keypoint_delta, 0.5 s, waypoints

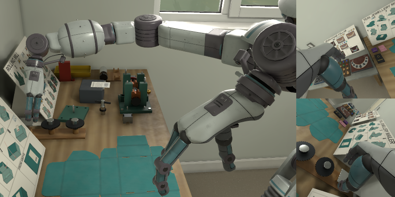R -408 643 1073, -19 98 2, 13 5 -99, 68, tips 21 14 154, 33 102 155, 10 102 154. L 109 386 455, 0 100 0, 93 0 37, 119, tips 21 14 152, 30 -130 154, 6 -130 154. Base. Camera 758, 2 47 88, 100 -5 0

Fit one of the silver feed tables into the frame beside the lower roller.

R487508499499499504500499495t500500500i500500500m500500500 L500500500
